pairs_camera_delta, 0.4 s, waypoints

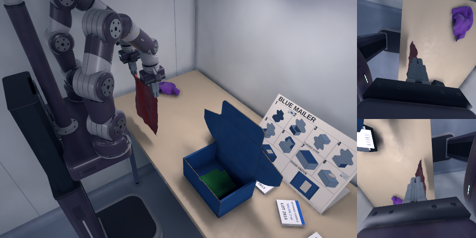R -102 -111 1131, 6 74 67, -85 40 -36, 2. L -220 -230 1275, 6 74 67, 85 -40 36, 2. Base. Camera 951, -3 -75 -66

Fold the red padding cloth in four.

R: position x=+0 y=+0 z=+0 grip=-2 | L: position x=-1 y=+0 z=+0 rotation rx=+0.0 ry=+0.4 rz=+0.3 grip=-2
